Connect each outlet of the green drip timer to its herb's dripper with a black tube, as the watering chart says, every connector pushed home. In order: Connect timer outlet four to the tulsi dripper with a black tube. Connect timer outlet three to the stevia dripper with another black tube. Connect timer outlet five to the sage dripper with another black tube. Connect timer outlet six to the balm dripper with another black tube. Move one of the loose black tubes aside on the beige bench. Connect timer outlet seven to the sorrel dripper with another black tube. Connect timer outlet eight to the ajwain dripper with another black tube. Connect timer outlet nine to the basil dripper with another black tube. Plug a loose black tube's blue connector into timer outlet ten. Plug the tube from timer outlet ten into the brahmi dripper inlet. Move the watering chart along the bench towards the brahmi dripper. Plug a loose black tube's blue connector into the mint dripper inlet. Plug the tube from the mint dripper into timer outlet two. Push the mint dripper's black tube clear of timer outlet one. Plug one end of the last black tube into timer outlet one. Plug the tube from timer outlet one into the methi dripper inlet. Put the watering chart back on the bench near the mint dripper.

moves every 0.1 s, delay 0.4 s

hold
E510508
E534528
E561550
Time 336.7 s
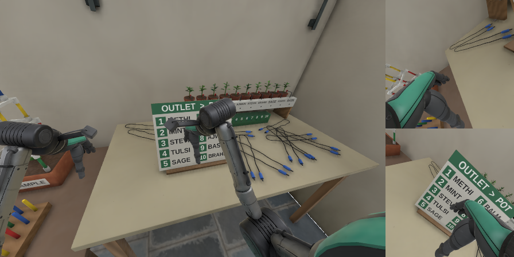C534 R502581340500600501467499595097t515488623i521606624m504606625r487607622l472604602e549598282 L410590330500600500534500406096t515512623i521394624m504394625r487393622l472396602e416593239 E481527

E575562
E566554
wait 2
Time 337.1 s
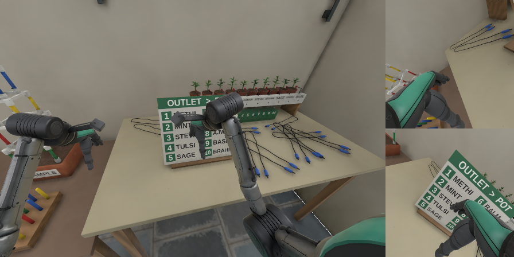C537 R510579340500600501474499597097t515488623i521606624m504606625r487607622l472604602e553597279 L417589336500600500527500404096t515512623i521394624m504394625r487393622l472396602e417591245 E485530

hold
hold
hold
hold
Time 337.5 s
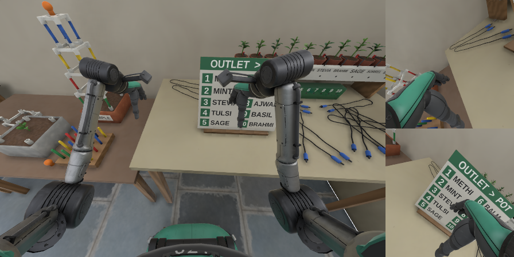C550 R538575336501600501499499600097t515488623i521606624m504606625r487607622l472604602e564592267 L447584356500600500502500400096t515512623i521394624m504394625r487393622l472396602e424587268 E499542

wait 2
Li498500500m500512501r500507501l500501501
Li496500500m500543488r500533498l502518507
Li495500500m502559464r502561474l505549500
Lm502545454r502555453l507563474
Li498500500m502520465r504532452l505544454
Lm501505484r502506471
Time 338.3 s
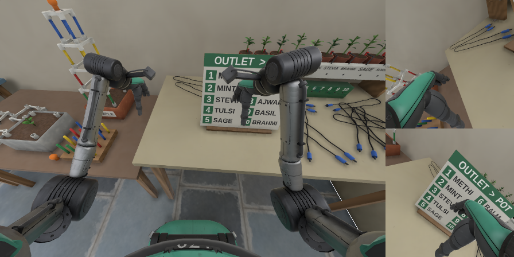C550 R539575336501600501500499600097t515488623i521606624m504606625r487607622l472604602e565592266 L448584357500600500501500400096t515512623i521394624m504396626r487394622l472396602e424587269 E500543

Lm500502493r500501491l501501482
Lm500501495r500500494l501500493
Rm500499500 Lm500500497l501500496
Ri498500500m500488501r500494501l500499500 Lr500500498l501500498
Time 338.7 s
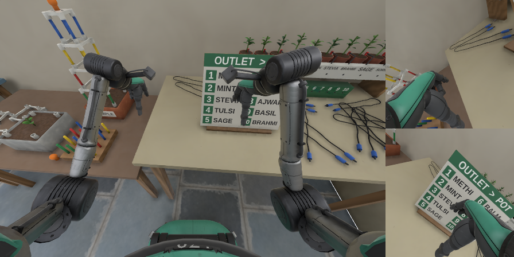C550 R539575336501600501500499600097t515488623i521606624m504606625r487607622l472604602e565592266 L448584357500600500501500400072t515512623i516396624m506455582r490459580l478461581e424587269 E500543

Ri496500500m500457488r500467498l502482507 Lr500500499l500500499
Ri495500500m502442464r502438474l505451500
Rm502455454r502444453l507437475
Ri498500500m502479465r503468451l505456455
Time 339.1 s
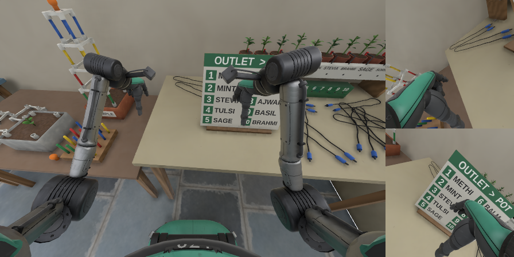C550 R539575336501600501500499600097t515488623i521606624m504606625r487607622l472604602e565592266 L448584357500600500501500400072t515512623i516395624m506457574r490460567l479461561e424587269 E500543

Rl503483458
Rm500498493r500499491l500499479
Rm500500495r501500498l501500496
Rr501500498l501500498 L499499500
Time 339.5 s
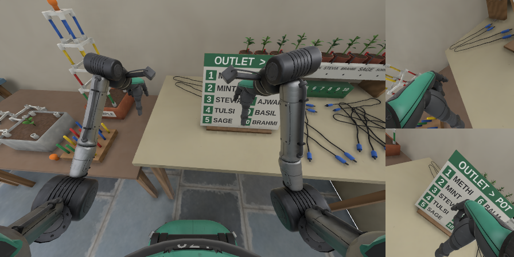C550 R539575336501600501500499600074t515488623i516605624m505548593r489547598l476555602e565592266 L448584357500600500501500400072t515512623i516394624m506457574r490460566l479461560e424587269 E500543

Rr500500498 L496497502502500502500
Rr500500498 L490492506506500504500
Rr500500498 L482486510511499508500
L474478513515499512500e489498497
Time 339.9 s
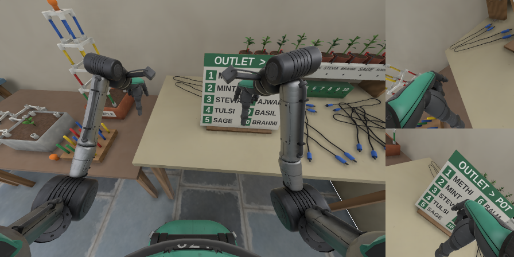C550 R539575336501600501500499600072t515488623i516605624m506543576r490539570l478538562e565592266 L448584357500600500501500400072t515512623i516394624m506457574r490460566l479461560e424587269 E500543

Rr500501499 L467469515519500516500e487497496
L462458516523500521500e483496494
L457445514526499527500e478494493
L456433509529499533500e474492492
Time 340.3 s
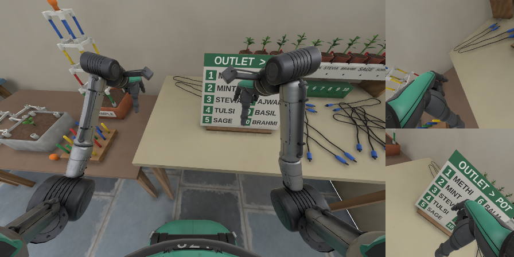C550 R539575336501600500500500600072t515488623i516605624m506544574r490539568l479539560e565592266 L444581360494599509501509400072t515512623i516394624m506457574r490460566l479461560e422586269 E500543

L456420501531499539500e470490489
L459410492531497546500e467486486
L464405483530494551500e465482484
L473409476527491554500
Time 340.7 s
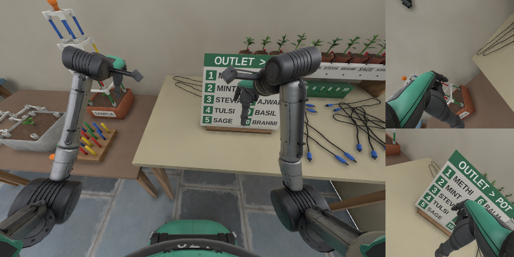C550 R539575336500600500500500600072t515488623i516605624m506544574r490540567l479538560e565592266 L427564367465586538495538408072t515512623i516394624m506457574r490460566l479461560e415584267 E500543

L483417472524489556500
L497424470521488559500
L514433469517487561500e464467477
L530445470514487564500e466462477
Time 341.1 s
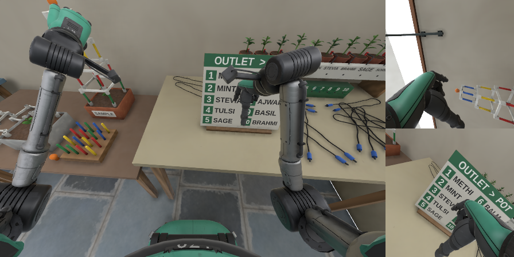C550 R539575336500600501500499600072t515488623i516605624m506544574r490540567l479538560e565592266 L408525365425527561465561429072t515512623i516394624m506457574r490460566l479461560e402579262 E500543

L544461474512487566500e470459476
L552481480509486568500e474457476
L553499488506484569500
L548517495504483568500
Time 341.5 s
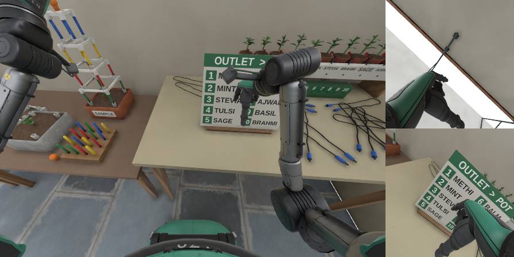C550 R539575336500600500500500600072t515488623i516605624m506544574r490540567l479538560e565592266 L407490352429445544433536435072t515512623i516394624m506457574r490460566l479461560e387567253 E500543

L538530502502482567500
L525540507501481565500
L510543510501480562500
L496542511501480558500e499454482
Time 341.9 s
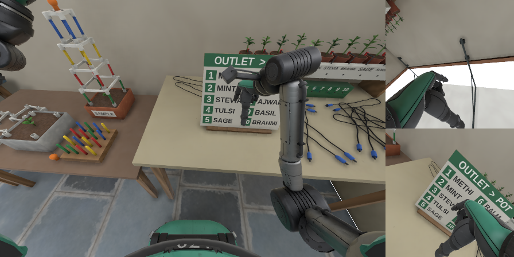C550 R539575336501600500500500600072t515488623i516605624m506544574r490540567l479538560e565592266 L430478343501403526441478422072t515512623i516394624m506457574r490460566l479461560e375549243 E500543

L483537512501479554500e502455483
L475529511502480551500
L470521509502481546500e507462487
L468512507503482542500e508466489
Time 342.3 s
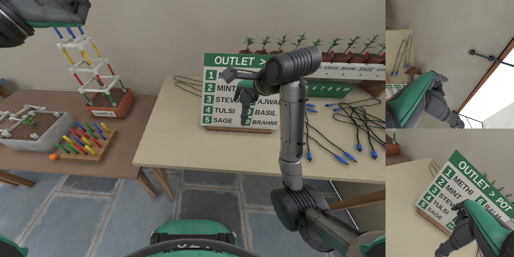C550 R539575336501600501500499600072t515488623i516605624m506544574r490540567l479538560e565592267 L444495346572440535502451413072t515512623i516394624m506457574r490460566l479461560e372530235 E500543

L468505505504484537500e509471491
L471499503504486531500e508477493
L476496502504488526500e508480495
L481494501503491521500
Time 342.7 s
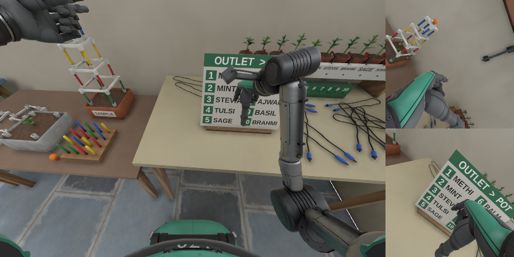C550 R539575336501600500500500600072t515488623i516605624m506544574r490540567l479538560e565592266 L434511352581499558557475421072t515512623i516394624m506457574r490460566l479461560e373513228 E500543

L486495501502493516500
L491496500502495510500
L496497500501498505500
hold
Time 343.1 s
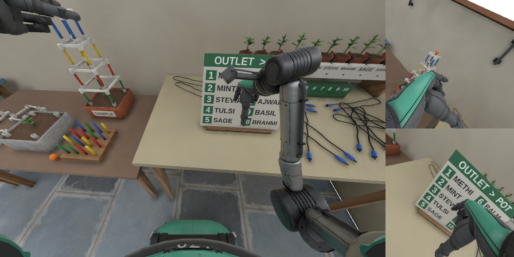C550 R539575336501600500500500600072t515488623i516605624m506544574r490540567l479538560e565592266 L421512354560530575575512435072t515512623i516394624m506457574r490460566l479461560e377502225 E500543

L500500500500500500500
L500500500
hold
L499499500
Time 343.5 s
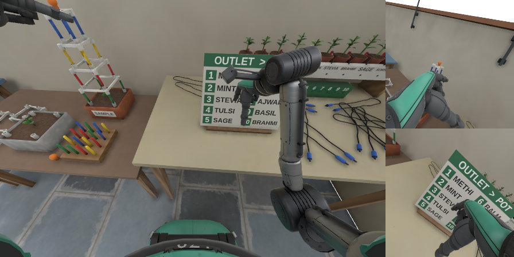C550 R539575336501600500500500600072t515488623i516605624m506544574r490540567l479538560e565592266 L417511354549537579576526441072t515512623i516394624m506457574r490460566l479461560e378499224 E500543

L496500499500498499500
L489501498501495497500
L481502498501493495500e494513496
L474504497500491494500e493518496
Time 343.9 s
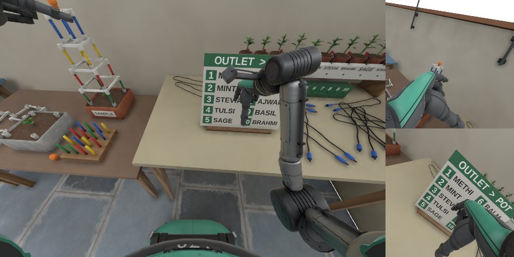C550 R539575336501600501500499600072t515488623i516605624m506544574r490540567l479538560e565592266 L416511354549537579576526441072t515512623i516394624m506457574r490460566l479461560e378499224 E500543

L471507496499489492500e492523497
L472512496499487491500e490530500
L476517498498487490500e490534505
L483521499496488490500e492535511
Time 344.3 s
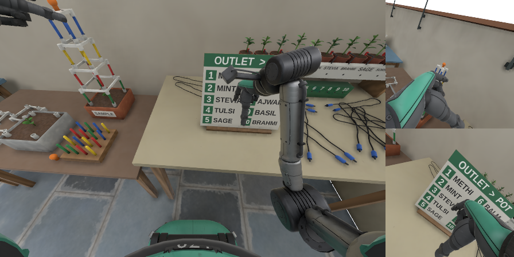C550 R539575336500600501500499600072t515488623i516605624m506544574r490540567l479538560e565592266 L410511354544534583582523447072t515512623i516394624m506457574r490460566l479461560e377501223 E500543

L493523501494490491500e493535515
L503523503493492492500e495532520
L513522505492494493500e498528525
L520520506492497495500e500524528
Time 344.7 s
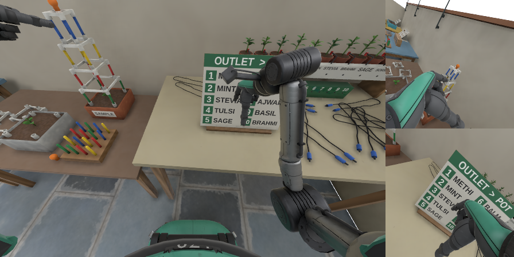C550 R539575336500600501500499600072t515488623i516605624m506544574r490540567l479538560e565592266 L399517353533531589592510462072t515512623i516394624m506457574r490460566l479461560e373513223 E500543

Re499500500 L524516505492498497500e502518528
L526512504492499499500e503512528
L527507503493500501500e504506527
L523506502494501501500
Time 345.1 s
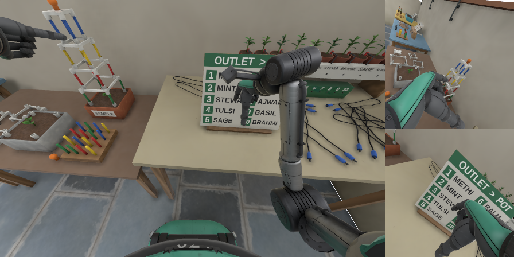C550 R539575336501600500500500600072t515488623i516605624m506544574r490540567l479538560e565592266 L401527354528536589596496472072t515512623i516394624m506457574r490460566l479461560e371525230 E500543

L517503501496501502500
L511502500
hold
L501500500499500500500
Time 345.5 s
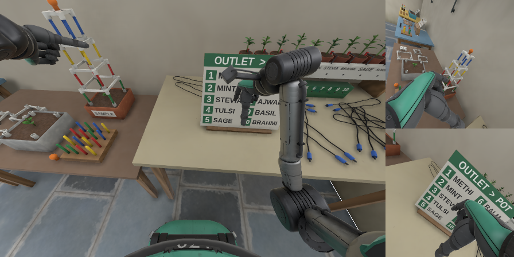C550 R539575336501600501500499600072t515488623i516605624m506544574r490540567l479538560e564592266 L411532355528545585596492473072t515512623i516394624m506457574r490460566l479461560e373531242 E500543

hold
L500499500500500500500
hold
R500499500
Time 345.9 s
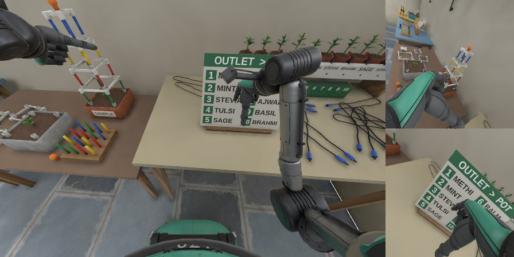C550 R539575336501600500500500600072t515488623i516605624m506544574r490540567l479538560e564592266 L415533355528548583596492473072t515512623i516394624m506457574r490460566l479461560e374532246 E500543

R501497503502499499500
R503494508506499497500
R505489514510498494500
R506484518513497492500
R508479523516496489500
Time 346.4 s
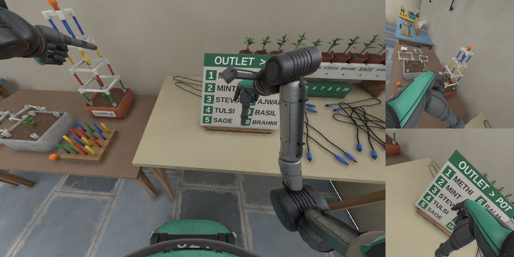C550 R539575336501600501500499600072t515488623i516605624m506544574r490540567l479538560e564592266 L415533356528548583596492473072t515512623i516394624m506457574r490460566l479461560e374532247 E500543

R509474526520495486500e513494503
R510466528524493483500e514494503
R509459528526492480500e518492503
R508452527529492476500e522490504
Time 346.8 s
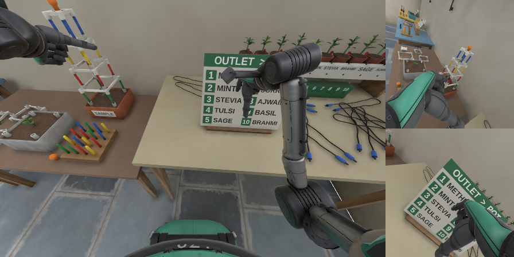C550 R541569343510598516495484599072t515488623i516605624m506544574r490540567l479538560e568591268 L415533356528548583596492473072t515512623i516394624m506457574r490460566l479461560e374532247 E500543

R505445525531492472500e523488504
R501439520532491468500e524486504
R497433513534492464500e526484503
R491428505536493460500e527482503
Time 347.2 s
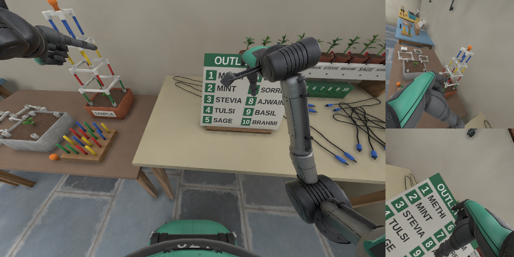C550 R546554357531581549477456587072t515488623i516605624m506544574r490540567l479538560e574587270 L415533356528548583596492473072t515512623i516394624m506457574r490460566l479461560e374532247 E500543

R485426497538495455500e526480503
R478425489539497451500e526477504
R472428479541501447500e525474504
R466433471543506444500e524472505
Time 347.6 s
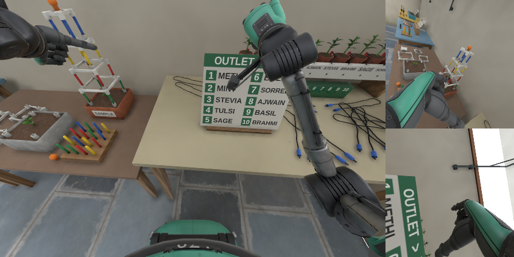C550 R546525365551529581443441557072t515488623i516606624m506544574r490540567l479538560e584581272 L415533356528548583596492473072t515512623i516394624m506457574r490460566l479461560e374532247 E500543

R461444465545510441500e522469505
R457458464546514439500e521468504
R456475467546518438500e519467502
R459492474544520439500e517468501
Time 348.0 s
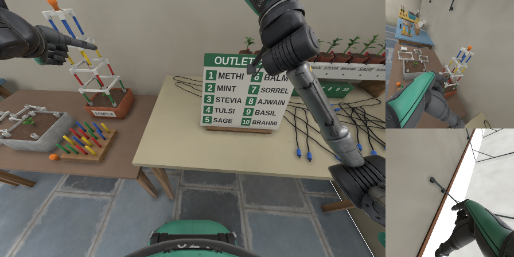C550 R536492359540446574408474530072t515488623i516606624m506544574r490540567l479538560e594571275 L415533356528548583596492473072t515512623i516394624m506457574r490460566l479461560e374532247 E500543

R466508484542521440500
R476520496539521443500
R488526507535521446500
R500529516530520450500
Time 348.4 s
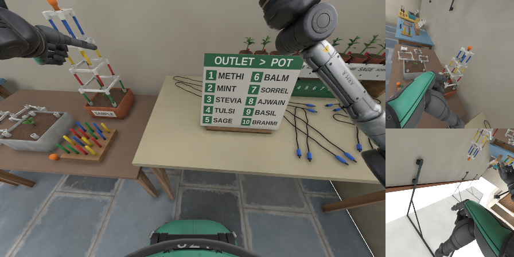C550 R515476343478404518419528552072t515488623i516606624m506543574r490540567l479538560e602558277 L415533356527548583596492473072t515512623i516394624m506457574r490460566l479461560e374532247 E500543

R512528521525520455500
R519525523520518460500e509481494
R524519522515516466500e507485495
R524515520512514472500
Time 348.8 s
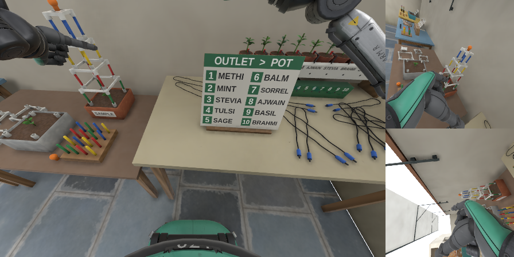C550 R505487342415449492470535589072t515488623i516606624m506543574r490540567l479538560e608546276 L415533356528548583596492473072t515512623i516394624m506457574r490460566l479461560e374532247 E500543

R522510516509511478500
R518507511506508484500
R511504506503505491500
R505502503501502496500
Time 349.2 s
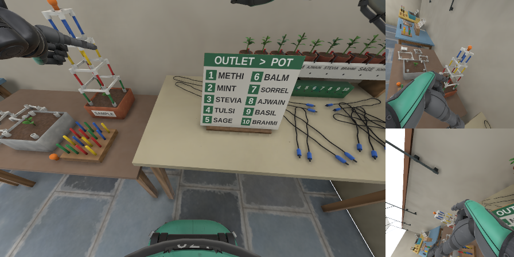C550 R513499352400502508508515599072t515488623i516606624m506543574r490540567l479538560e612538273 L415532355527548583596492473072t515512623i516394624m506457574r490460566l479461560e374532247 E500543

hold
hold
hold
hold
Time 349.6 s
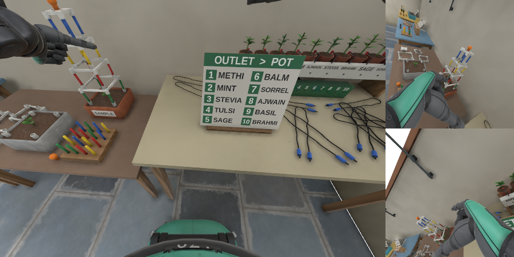C550 R520502357404521518520504598072t515488623i516606624m506543574r490540567l479538560e614534272 L415532355527548583596492473072t515512623i516394624m506457574r490460566l479461560e374532247 E500543

hold
R499504502500499498500t500504501i500496501 L502497500t500496501i500504501e501495502
R497510506499498495500t500510501i500491501 L504494501499500500500t500490501i500509501e502497506
R496516510498495491500t500511501i500489501 L506491501498499500500t500489501i500511501e502499509
R495519512498493488500t500512500i500487497 L506492500497499499500t500488500i500513497
R495518512499491486500t500510495i499487489 L504489500498500499500t500490495i499514489
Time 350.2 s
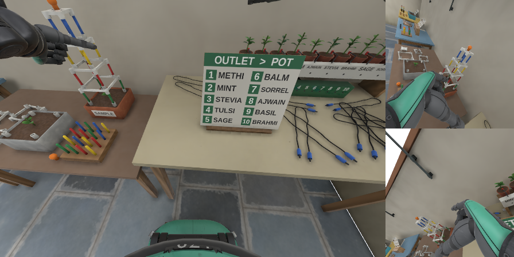C550 R520502357404521518520504598072t515488623i516606624m506543574r490540567l479538560e614534272 L415532355527548583596492473072t515512623i516394624m506457574r490460566l479461560e374532247 E500543

R495518511499491485500t500512488i500486483 L502490498498500499500t500488488i500514483
R495517510499491485500t501512483i501489486 L501491496498500499500t501488483i501511486
R495517509500491485500t501509487i502490493 L501492496497500499500t501491487i502510493
R496519510500491485500t501511492i502490498 L502491496t501489492i502510498
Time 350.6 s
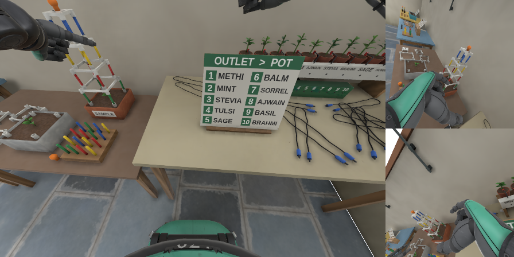C550 R519509360406533511513504599054t515500624i516592625m506543574r490540567l479538560e611534275 L417530356527550582596491474053t515500624i516408625m506457574r490460566l479461560e375531250 E500543

R496519512500492486500t501510497i501495499 L502491496498501500500t501490498i501505500
R496516511500494489500t500505499i500495500 L501492497t500494499i500502500
R497513508501496493500 L501494498499500499500t499496499i500505498m500500499r500500499l500499499
R499507505501498497500t499500500 L501496499t499503500i500502500m500499500r500499500
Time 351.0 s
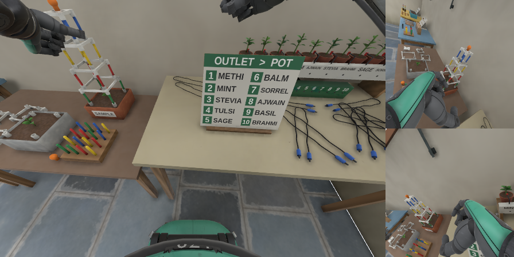C550 R517518364415552498500504600030t517515609i516576608m506543574r490540567l479538560e605533282 L418526355528552580596489474030t517485609i516425608m506457574r490460566l479461560e375531252 E500543

Rt500501500 Lt500499500m500499500r500499500
Rt500503500 Lt501498499i501503499m501500500r499500500
R500499499t501500500i500498499r500500499l500501499 Lt502489496i502511495m500500497r500500498l501500498
Rt500501500i500499500 Lt501498500i499500500m500501500r500501500l500500501
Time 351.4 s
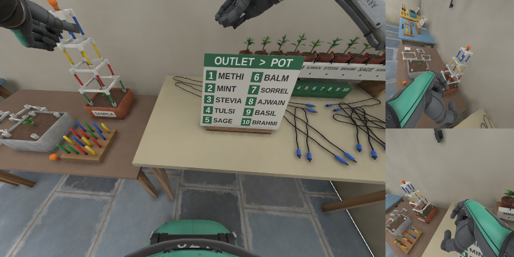C550 R516525368425565490491505599019t517523606i517568608m506543574r490540567l479538560e600532286 L418523353529554579596488474017t517476606i517431607m506457574r490460566l479461560e376530253 E500543

Rt500502499i500498499 Li499496502 B501497500
Rt501506498i501495498m500500497r500500498l500500498 Lm500500502r500500501 B502491499
R502500500500500500500t500501500i500501500m500500501r499500500l500500501 B503485499
Rm500500501r500500501 L504499500 B504478499
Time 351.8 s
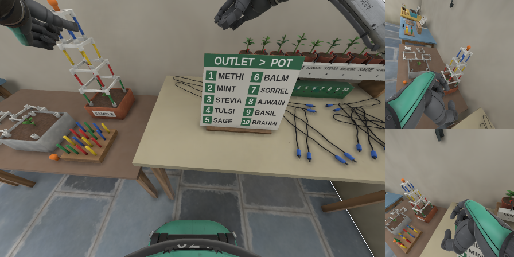C550 R516526368425565489490505599016t517525606i517568608m506543574r490540567l479539560e599532287 L419523353529554579596487474012t517473605i518436606m507456573r490460565l479460559e376530253 E500543

Rr500500501l500500501 B505472498
B506466497
B507461497
B508455497
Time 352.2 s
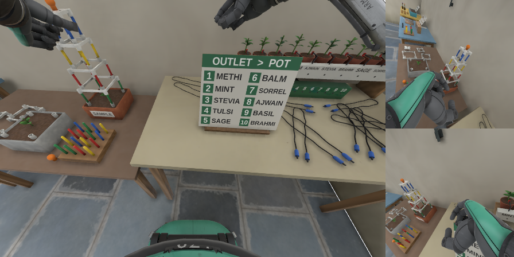C550 R516526368425566490490505599011t517528605i518564607m506543572r490540565l479539558e600532287 L419523353529554579596487474014t518474606i517433608m506457574r490460566l478461560e377530253 E500543

B509450497
B510445497
B511440496
B512437495
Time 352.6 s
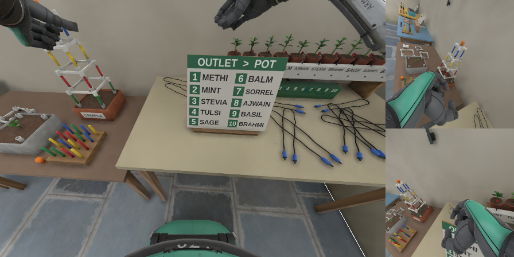C550 R516526368425566490490505599015t517526606i517568608m506543574r490540566l479539559e600532287 L419523353529554579596487474014t518474606i517433608m506456574r490460566l478460560e376530253 E500543

B512434495
B512431496
B513428496
B513427495
